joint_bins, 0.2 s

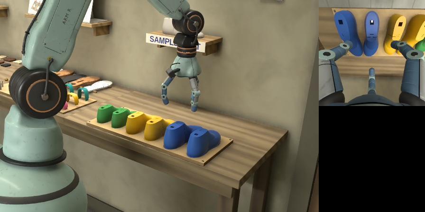R joints 24 10 110 7 49 -89, 386 -173 145, 3 0 -100, 49 87 1, 99, tips 0 -58 147, 50 29 147, -49 29 147. Torso joints 205. Base. Camera -596 -747 552, 77 53 -35, 57 -82 3

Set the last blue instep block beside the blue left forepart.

128 124 125 126 135 130 223 128 126 128 128 128 128 128 128 128 128 128 128 128
